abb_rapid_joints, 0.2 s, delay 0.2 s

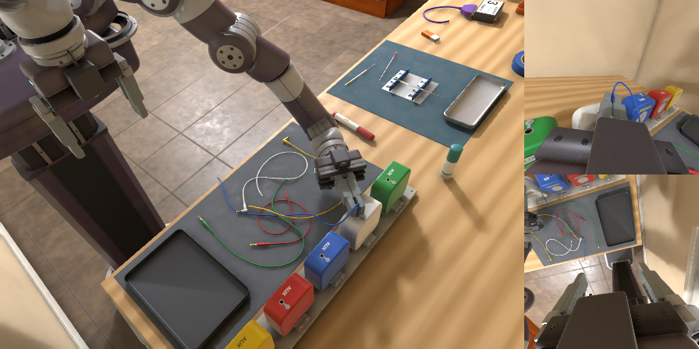R joints -40 22 -2 112 0 49 40, 346 50 379, 0 0 -100, 0 -100 0, 94. L joints 36 94 32 24 -71 -79 28, 596 324 115, 84 -54 0, -54 -84 0, 5. Torso joints 898. Camera 809 -29 720, -52 37 -77, 69 72 -12
T_ROB_R: MoveAbsJ [-39.8,21.7,-2.5,111.7,0.0,49.1,39.9], vmax, fine, tool0;
T_ROB_R: g_MoveTo 94.0;
T_ROB_L: MoveAbsJ [36.3,94.2,32.4,23.5,-71.5,-79.4,28.3], vmax, fine, tool0;
T_ROB_L: g_MoveTo 5.1;
Set_torso [897.7];

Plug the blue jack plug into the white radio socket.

T_ROB_L: MoveAbsJ [36.4,93.5,32.9,23.9,-71.6,-79.6,28.1], vmax, fine, tool0;
T_ROB_L: g_MoveTo 39.9;
